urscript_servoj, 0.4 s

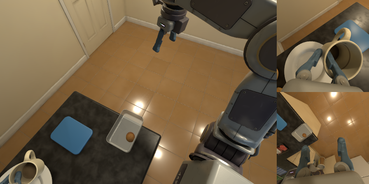R joints 170 13 -10 79 66 -80 113, 333 -397 1331, 4 3 -100, -19 -98 -3, 72. L joints 89 56 91 95 48 13 79, 534 248 1076, 65 -23 -73, -60 -75 -29, 4. Torso joints 747. Base. Camera 199 -54 1613, 29 -40 -87, -81 -58 0
servoj([2.9592, 0.2341, -0.1680, 1.3859, 1.1601, -1.3936, 1.9663]) # right
rq_move(0) # right
servoj([1.5530, 0.9859, 1.5887, 1.6603, 0.8438, 0.2289, 1.3728]) # left
rq_move(242) # left
set_torso([0.747])
set_base([0.000, 0.000, 0.0000])

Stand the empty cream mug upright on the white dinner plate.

servoj([1.5308, 0.9752, 1.5829, 1.3146, 0.9493, -0.0203, 1.4296]) # left
rq_move(254) # left
